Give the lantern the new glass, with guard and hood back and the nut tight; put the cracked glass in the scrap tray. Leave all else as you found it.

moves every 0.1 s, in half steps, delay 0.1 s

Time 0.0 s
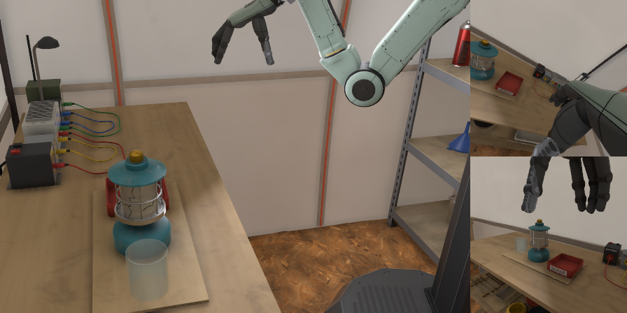C527 R510590566500600500400500506115t519487648i527625649m505626650r484626645e589601552

hold
B504500500
B515500500
B528500500
B539500500
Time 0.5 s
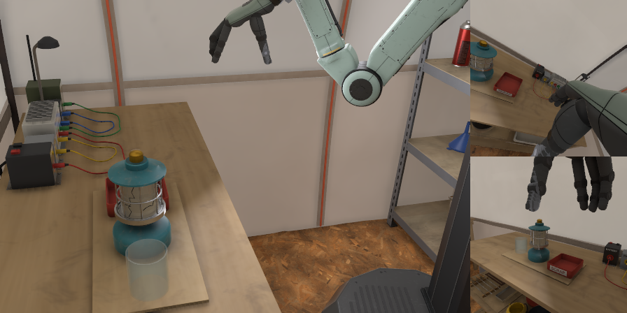C527 R507589566499600500400499506115t519487648i527625649m505626650r484626645e586601552

B546500500
B549500500
B547500500
B540500500
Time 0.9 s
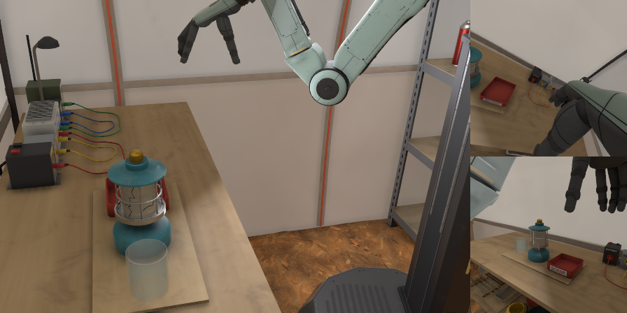C527 R485590568500600500400500506115t519487648i527625649m505626650r484626645e567601554

B529500500
B516500500
hold
hold
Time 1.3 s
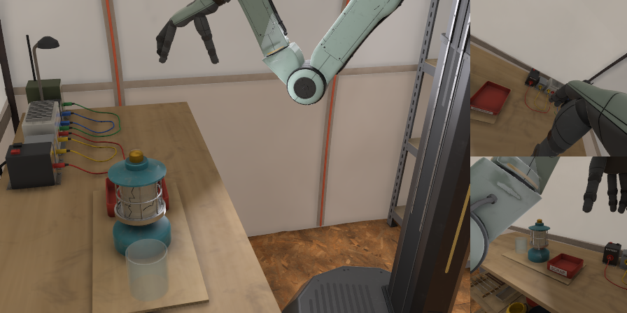C527 R473590568501600500400501506115t519487648i527625649m505626650r484626645e553601555

hold
hold
hold
hold
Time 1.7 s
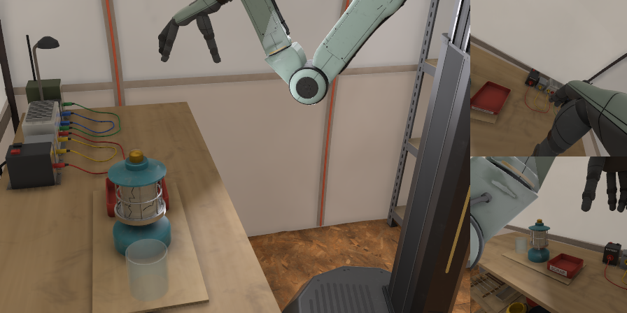C527 R474590568500600500400500506115t519487648i527625649m505626650r484626645e553601555

hold
hold
hold
hold
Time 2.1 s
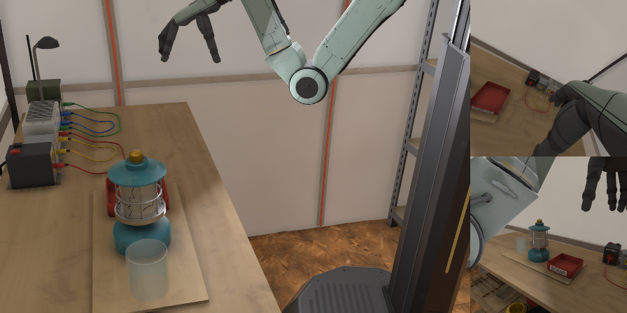C527 R474590568500600500400500506115t519487648i527625649m505626650r484626645e553601555

hold
Ri501500500r500490501
Ri502500500m502500500r500456495
Ri503500500r502427464
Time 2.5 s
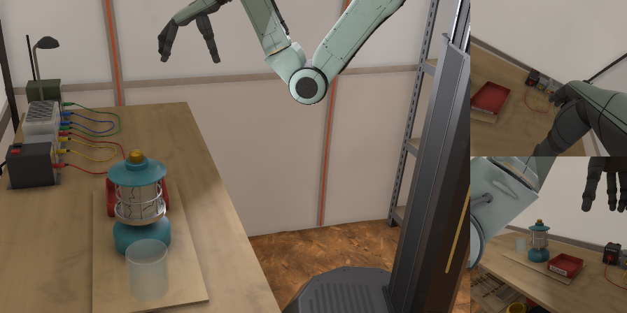C527 R474590568500600500400500506115t519487648i528625649m505626650r484618646e553601555

Rm502500500r503440441
Rr503473448
Rm501500500r501496472
hold
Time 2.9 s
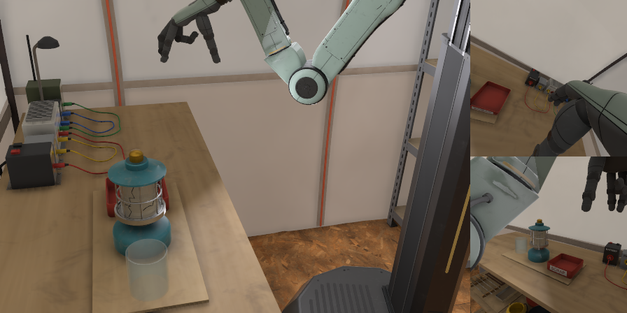C527 R474590568500600500400500506115t519487647i530625649m508626650r487548587e553601555

Rr500500495
R499502489t500503501i500494501m500497500
R493504471t500507501i500491501m500493500
R487506447t500509501i500489500m500490500
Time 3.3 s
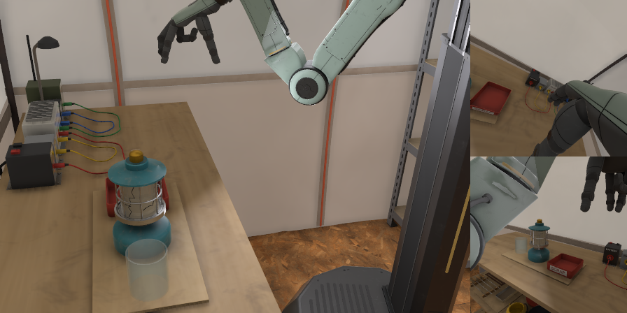C527 R474590567500600500400500506114t520489648i530621650m508624650r487548580e553601554

R483510423t500510500i500490500m500490500
R479514408t500510500i500490500m500490500
R478514403t500510500i500490500m500490500
R478512403t500511500i500490500m500489500
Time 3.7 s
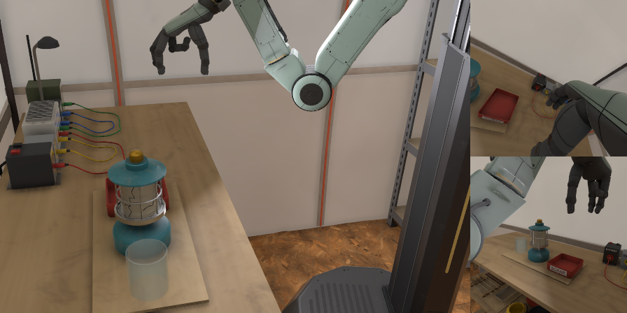C527 R470593549500600500400500506087t520502649i530607650m508610650r487548579e553602546

R478512403t500511500i500490500m500489500
R477514405t500511500i500489500m500489500
R478514403t500510500i500489500m500489500
R480512404500508500500t500510500i500495500m500489500
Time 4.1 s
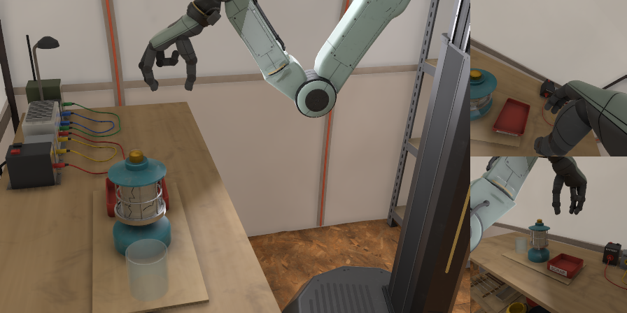C527 R465596528500600500400500507060t520516649i530593650m508596650r487548579e552602536

R480512404499522502500t500509500i500495500m500495500
R478514403499530502500t500502500m500495500
R478514403500532500500t500503500
R477512405500532500500t500503499i500497499
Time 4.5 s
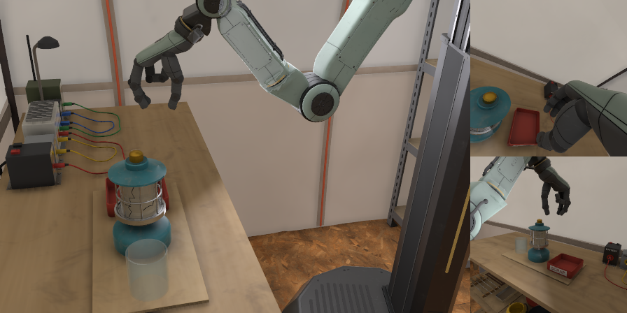C527 R460599506500600501403500524044t520524649i530586650m508587650r487548579e551600524

R477512405499534502500t501512498i500493499m500494499r500501497
R480512404499534502500t500501500i501500500m501500500r500500501
R479512406499532502500m500501500r500500501
R482512419498532501500
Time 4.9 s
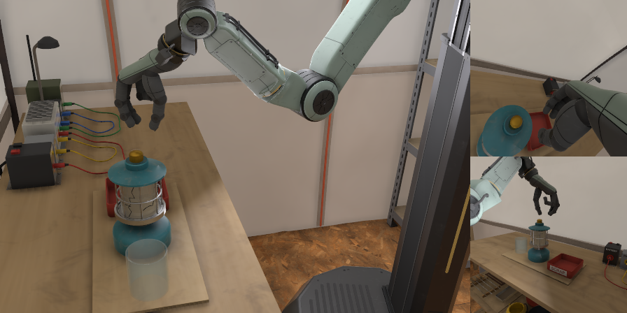C527 R455601484500600501413500548035t520530648i531583650m508584650r487548579e546594510

R487508441498532499500i500501500m500501500
R491504464500534500500
R495500486499534502500
R501500498499532502500
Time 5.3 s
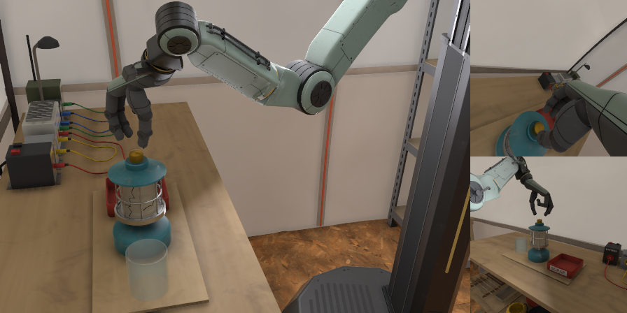C527 R452603473500600500428500570039t519527649i531585650m508586650r487548580e541585498

R501500502500532500500
R500498500500524500500
R500498500500512500500
hold
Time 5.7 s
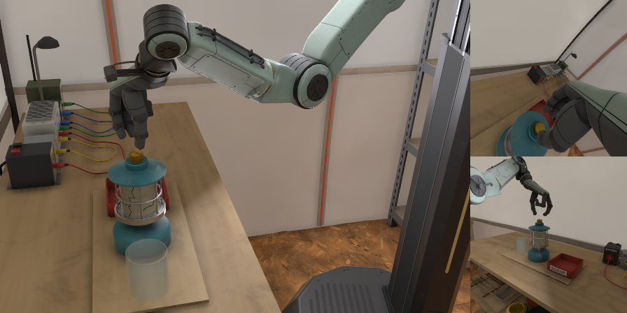C527 R452603473500600500444499583039t519527649i531585650m508586650r487548580e538580495

hold
hold
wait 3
R502512501
R504524501
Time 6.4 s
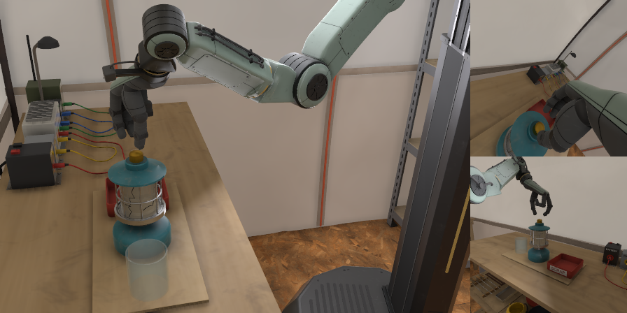C527 R452603473500600500444500583039t519527649i531585650m508586650r487548580e538580495

R502528501
R500526500
R502526501
R502522501
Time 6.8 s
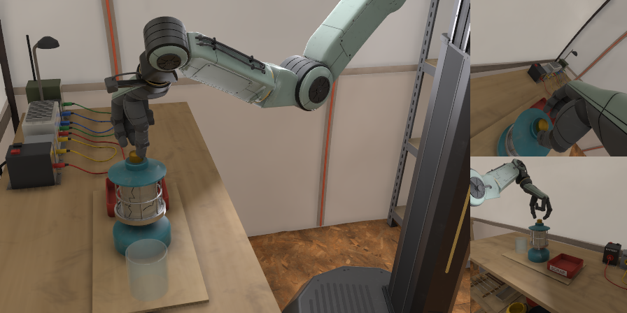C527 R453609473500600500444500583039t519527649i531585650m508586650r487548580e539582496

R500512500
hold
hold
Rt500502500i500499500m500498500
Rt500505500i500495500m500495500
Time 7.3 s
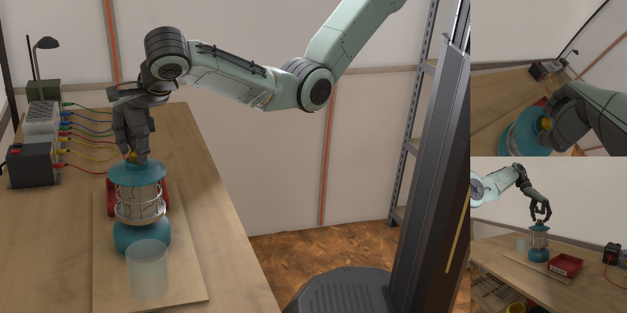C527 R453612473500600500444500583039t519527649i531585650m508586650r487548580e540583496

R500498500t500508500i500492500m500492500
Rt500510500i500490500m500490500
Rt500511500i500489500m500490500
Rt500502500i499500500m500500499
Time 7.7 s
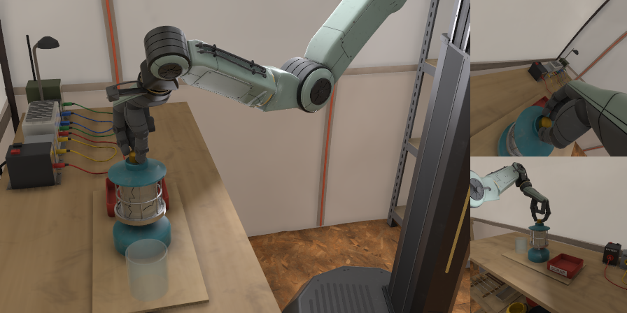C527 R453611473500600500444500583022t519534649i531576650m508576650r487548580e540583496

Rt501514495i499497498m499495497r500500498
Rt503527490i498491496m499489494r500500496
Rt504533487i498486495m499486494
Rt503531488r500500496
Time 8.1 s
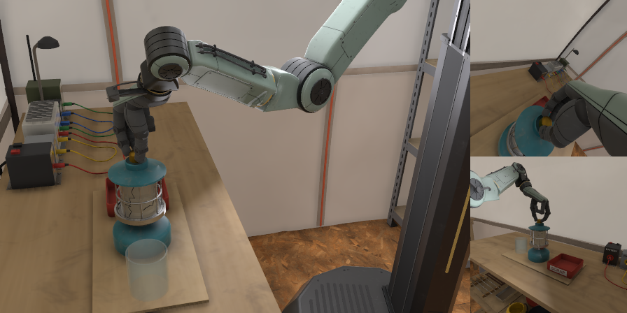C527 R453612472500600500444500583018t520537648i531574649m508576649r487548577e540583496

Rt503532487i498484495m499483493r500500497
Rr500500497
Ri497485495r500501497
Rr500501497
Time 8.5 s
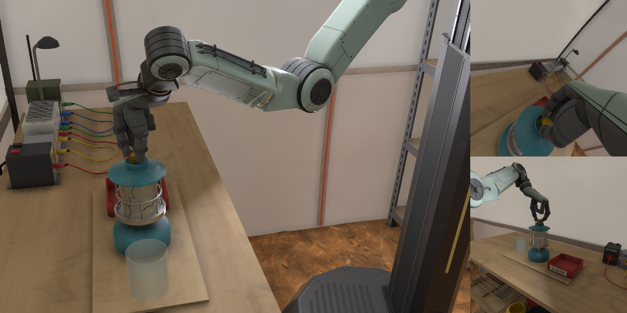C527 R453612472500600500444500583017t520537648i531573649m507575649r487549573e540583496

R501504504
R501510504500498500500r500501497
R501510504501486498500
R501510504501472498500
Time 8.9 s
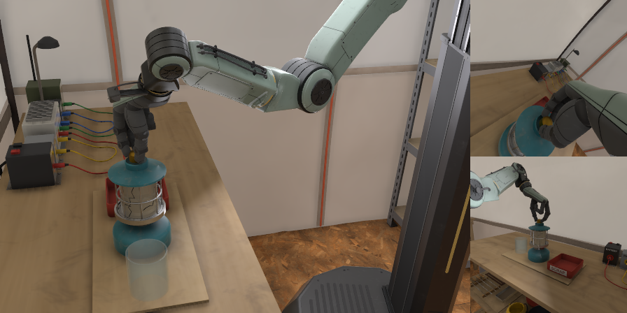C527 R453612472500600500442500582017t520537648i530573649m507574649r487550569e540583496

R499510504500460500500t502532487r500502499
R499510504500450500500
R499510502500442500500t499532487m501487494
R498508499500436500500
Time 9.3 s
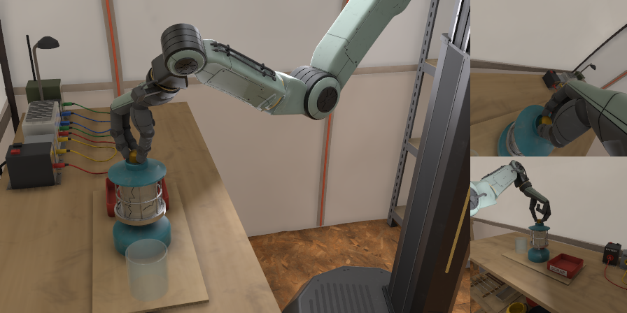C527 R453612473500600500419500559016t525537648i530573649m506571648r487552567e545589501

R496506499498434499500t494532487m501490496
R498504499498432499500
R499504498498430499500t492532487
R498502499498430499500
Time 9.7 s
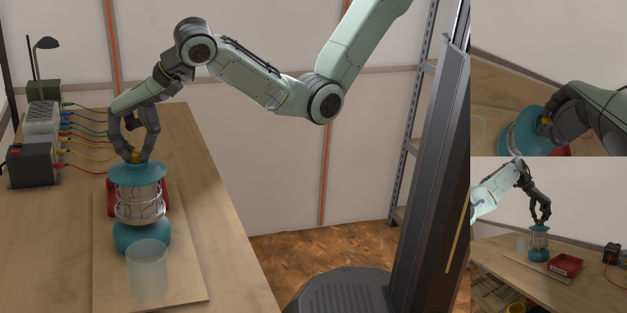C527 R453612473500600501401500513016t523537648i530573649m507573648r487552567e549596509

R498502501498430499500
R498500501498436499500
R498500501499460498500t500532487m501486494
R498498501
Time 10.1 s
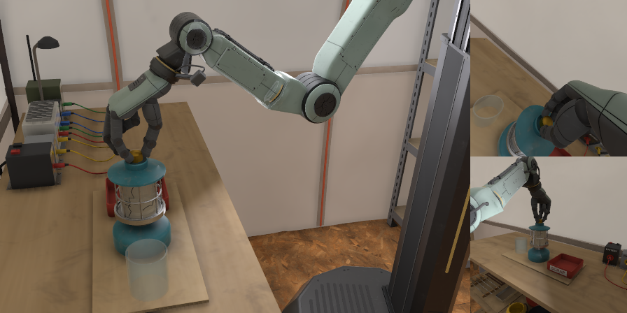C527 R453612473499600501406500465016t518538648i530572649m507574649r487552567e549597516

hold
hold
R498500501498466499500t501525491i498490496m500489496
R498500501498434499500t500520493i498492497m500491497
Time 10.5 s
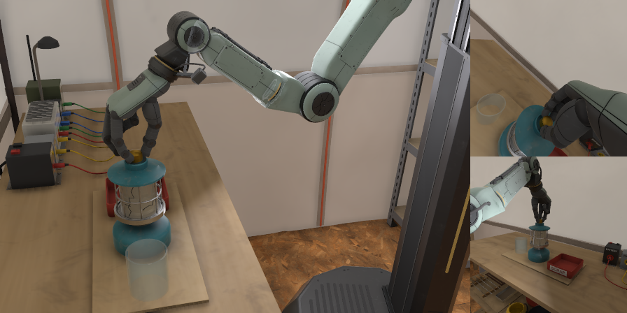C527 R453612473500600501409500459017t517538648i531572649m508575649r487552567e548597517

R498498501499424498500t500517495i499494498m500493498
R496498501501420498500t500515496i499496499m500494499
R496498501500418500500t500512497i499497499m500495499
R498498501498418499500t499512497m500496499
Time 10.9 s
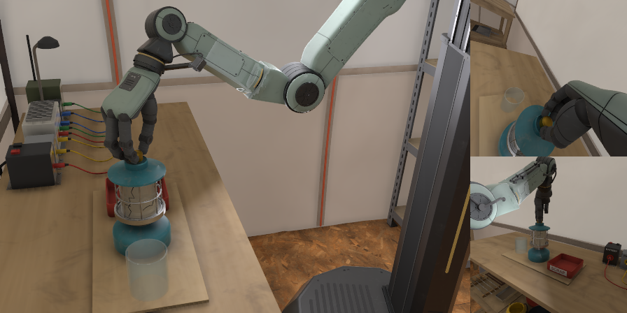C527 R453612473500600501447501415018t518536648i531572649m508575649r487552567e541593521

R498500501499416498500t499511497i499497499
R496500499499420498500i499497499
R496498499498424499500t499510497i499498499
R498498499498434499500t499505499i500499500m500498500
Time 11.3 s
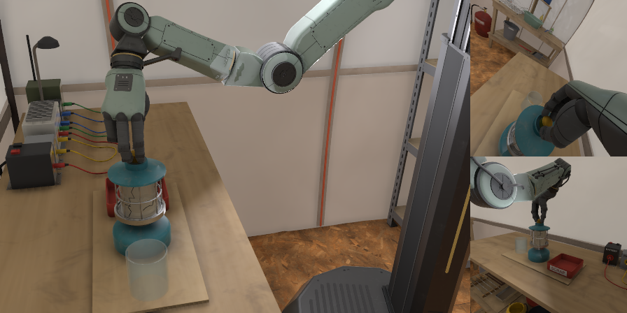C527 R453612473500600500506500400018t518536648i531573649m508575649r487552567e527582522

R499498498500446500500t499500500i500499500m500499500
R499498498500482500500t499499500i500500499m500501500
R498498499500530500500i500500499
R500498500500558500500t500500499i500501500m500502500
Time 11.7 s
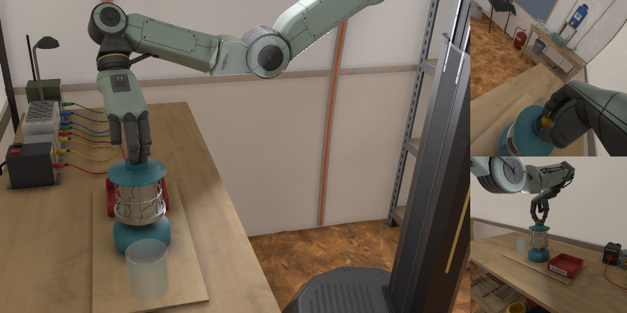C527 R453612473500600500529500404022t518534649i531574649m508575649r487552567e520572519

R500500500500570500500t500499500i499501500m500502500
R500502500500576500500t501496500i499505500m500505500r500499501
R500502500500580500500i499506500r500498505
R502500501500580500500t501498500r500497508
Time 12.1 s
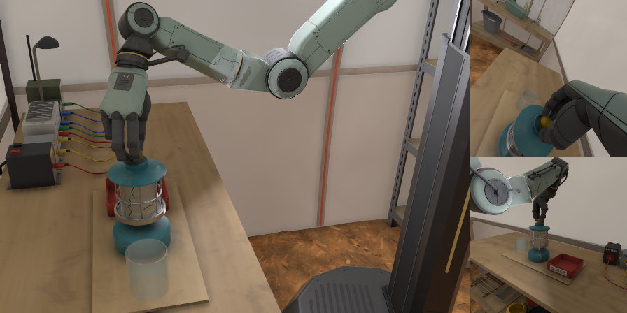C527 R453612473500600500475500403028t518532649i531578649m508579649r487551568e531585522

R502500499500578500500t501500500r500497508
R502500499500578500500t501500500m500501500r500499506
R500502500502578501500r500500504
R501502498502578501500
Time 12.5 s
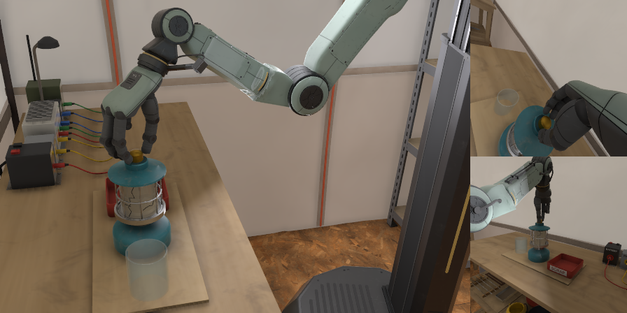C527 R453612473501600499423500436032t519530649i530582649m508581649r487548578e543595521

R501500498502578501500
R500502500502580501500
R501502498502578501500
R501500498502578499500
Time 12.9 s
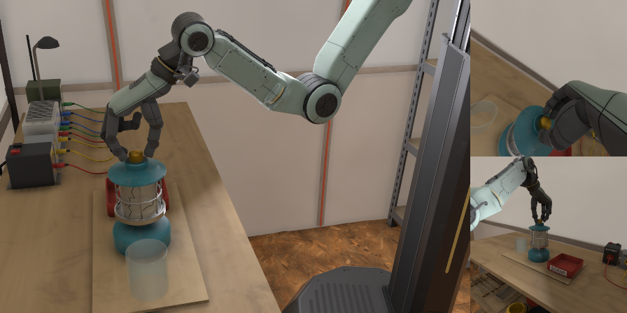C527 R453612473500600499400500492032t519530649i530582649m508582649r487549579e549597515

R501500498502578499500i500502500
R501502498502580499500t500504500i500498500m500497500
R501502498502584499500t500507500i500494500m500494500
R501500498502580499500t500505500i500490500m500491500
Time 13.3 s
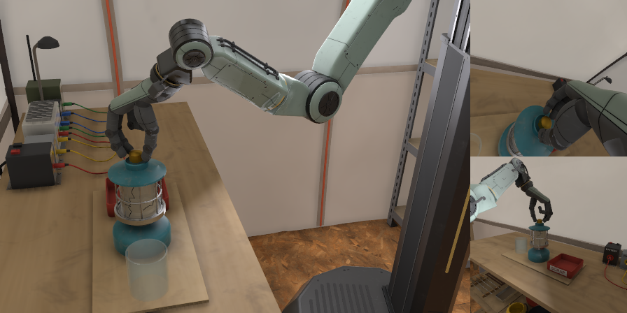C527 R453612473500600499414500551029t519532649i530581649m508580649r487549579e547593505

R501500498502564499500t501499500i500497500m500496500
R500500500502534499500i500497500m500496500
R500500500502480499500t501504499i500501500m500499499
R502500501501436498500t501508499i500498500m500498499r500500498
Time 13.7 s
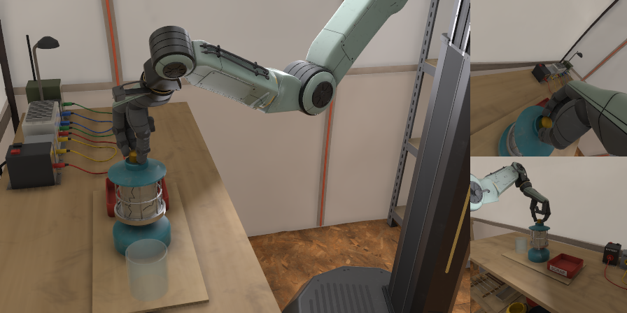C527 R453612473499600500437500578023t519533649i530575650m508574650r487549579e541585498

R502498501501420498500t501511498i500497499m500497498r500500496
R500498500500418500500i499496499m500496499
R499498502500418500500i499495498m500495498r500500497
R500496500500418500500t499509498r500500497
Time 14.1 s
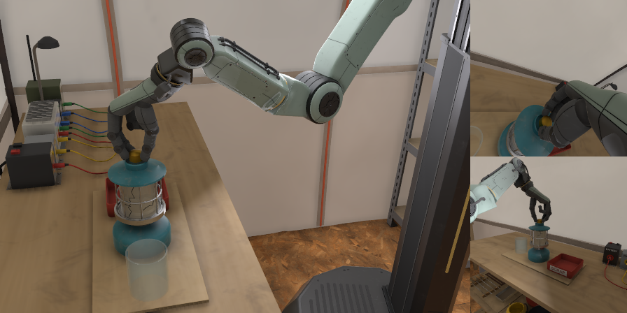C527 R453612473501600500404500528020t520536649i530575650m508574650r487549575e548594506

R500496500498420501500r500500497
R500496500498420501500r500501497
R500494500498420499500r500501497
R498494499498420499500
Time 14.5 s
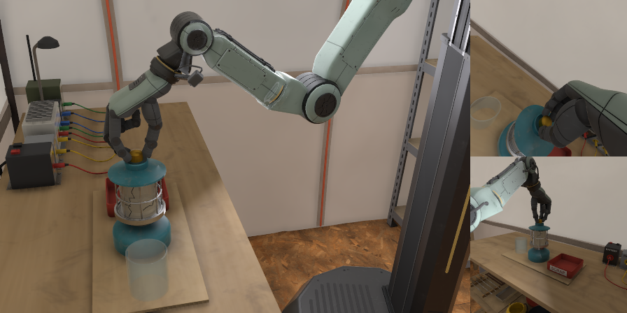C527 R453612473500600501405500467020t520536649i530575649m508574649r487549572e549597515

R498494499498420499500r500501497
R500494500498420499500
R500494500498420499500
R498494499498418499500r500501499
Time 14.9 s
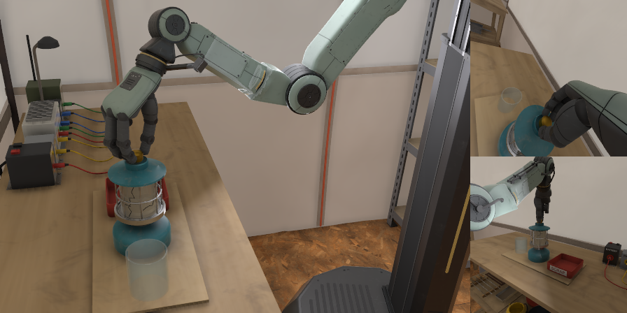C527 R453612473500600501441501419020t520536649i530575649m508574649r487551568e542594521

R500494500498418499500
R500494500499420498500
R500494500499422498500
R500494500498428499500t499506498i500497499m500497499
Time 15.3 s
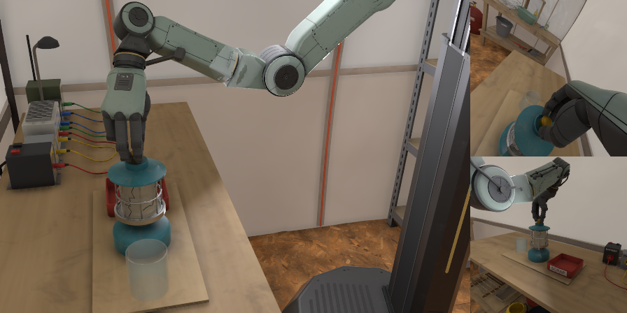C527 R453612473500600501500501400020t520536649i530575649m508574649r487551568e529583522

R500494500500440500500t500501500i500499500m500499500
R500494500500464500500t500499500i500501500m500501500
R500496500500512500500
R502498501500554500500i500501500m500501500
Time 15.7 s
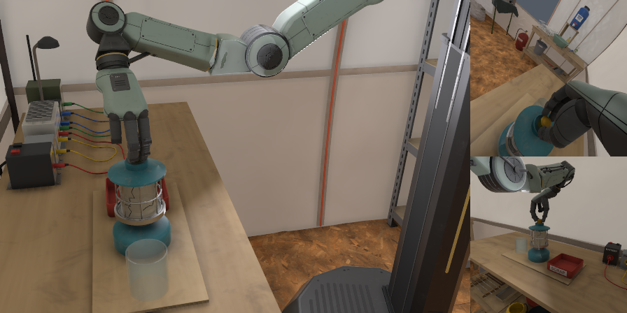C527 R453611473500600500534500406023t520534649i531576649m508575650r487551568e519571519

R501500502500570500500t500500499i500501500m500502500
R502502501500576500500t500497500i500504500m500504500
R502502501500580500500t500496500i500504500
R500502500500580500500m500504500r500499502
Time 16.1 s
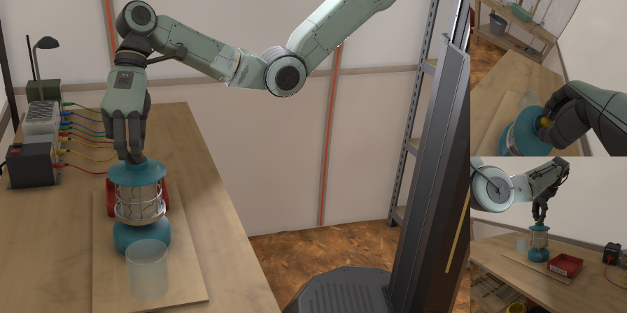C527 R453611473500600500479500402027t520532649i531579649m508578650r487551568e530584522

R501502498500580500500t500499500r500499506
R501502498500578500500r500497508
R500502500502578501500r500498508
R500502500502578501500r500499506
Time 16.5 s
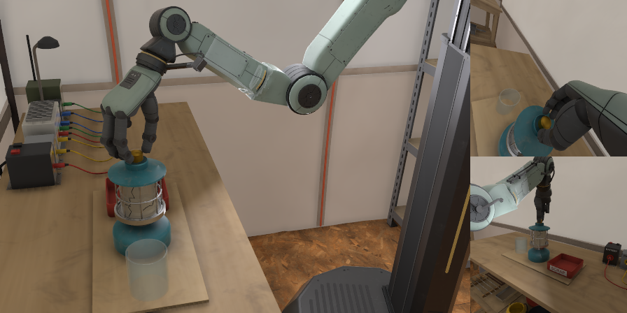C527 R453611473501600499427500432032t520530649i531581650m508581650r487549575e542594521

R501502498502578501500i500501500
R501502498502578501500
R501502498502580501500
R501502498502580501500
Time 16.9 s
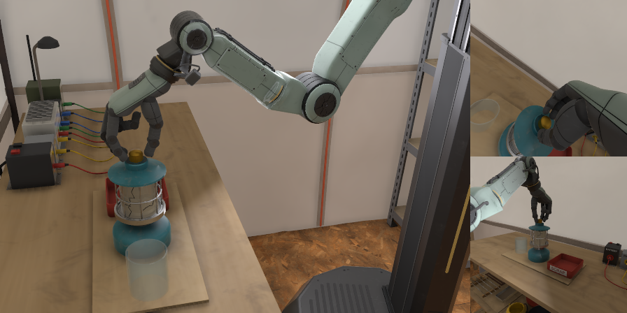C527 R453612473500600499401500487032t520530649i531582650m508581650r487548579e549597515

R501502498502578499500
R501500498502578499500t500503500i500499500m500497500
R500500500502582499500t500505500i500495500m500495500
R500502500502584499500t500505500i500492500m500495500
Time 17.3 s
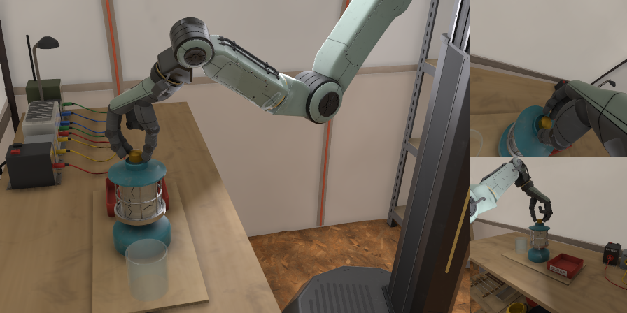C527 R453612473500600498411501546029t520532649i531581650m508580650r487548579e548593506

R501500498504570499500t500501500i500496500m500495500
R501498498504552499500t500499500i500496500m500495500
R500500500502528499500t500502499i500501500m500500499
R500500500501508498500t501507499i499499500m500498499r500500499
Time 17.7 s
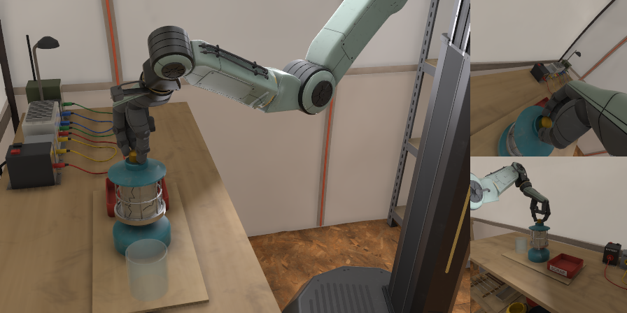C527 R453612473499600500443500582023t519533649i531575650m508575650r487548579e541584497

Rt501511498i499497499m500497498r500500496
Rt501507499i500498500
R500498500500496500500r500500496
R500498500500468500500r500500497
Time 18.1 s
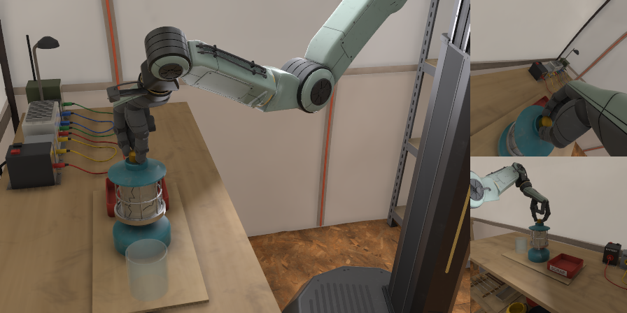C527 R453612473500600500444500583021t520535649i531575650m508575650r487549576e540583496

R499500502500436500500i499498499r500500497
R499498502498422499500t500506498r500501497
R500498500498418499500t499507498i500497499m500496499r500501497
R500498500500418500500t499508498r500501497
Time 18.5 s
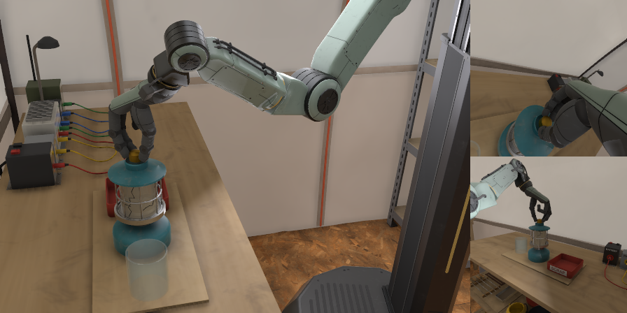C527 R453612473501600500412501547020t521535649i530575650m508575649r487549571e546591503

R500498500499418502500t498509498r500501497
R500496500498420501500t498510498i499496499m500495499
R499496502498422499500r500502498
R499496502498420499500
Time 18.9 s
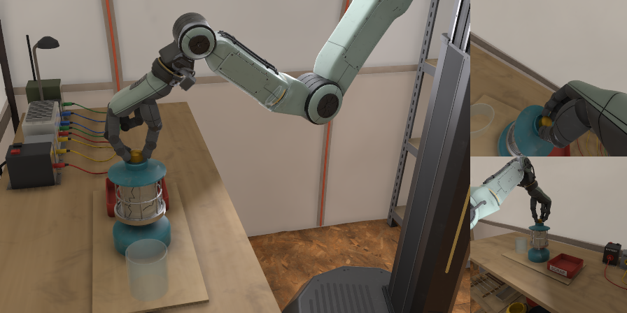C527 R453612473500600501401500486020t520536649i531574650m508575650r487550568e549597513

R500496500498420499500
R498496499498422499500
R500496500496422499500
R500496500496420499500
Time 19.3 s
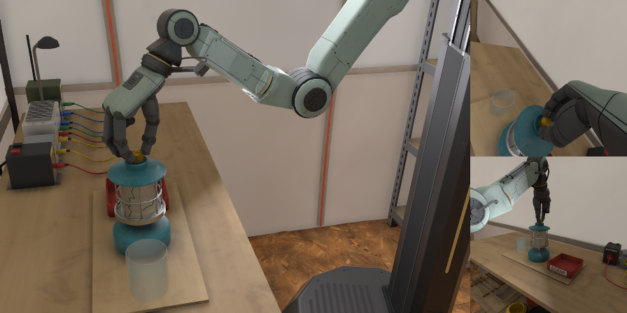C527 R453612473500600501427501432020t520536649i531574650m508575650r487552567e545596519

R498496499499418498500
R498496499499418498500
R500496500499420498500
R500496500498422499500
